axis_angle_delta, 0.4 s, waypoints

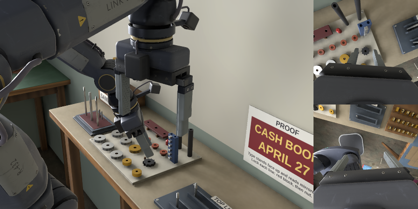R 233 -308 299, 0 0 -100, 0 -100 0, 110. L 476 -96 52, 28 -30 -91, -72 -69 1, 43. Camera -198 -657 567, 72 56 -41, 62 -79 0

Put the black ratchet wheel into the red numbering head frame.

right position: 0.0 0.0 0.0; rotation: -0.68 -0.73 0.09 0.1
left position: 0.3 -0.5 -1.6; rotation: -0.31 -0.55 -0.78 1.4
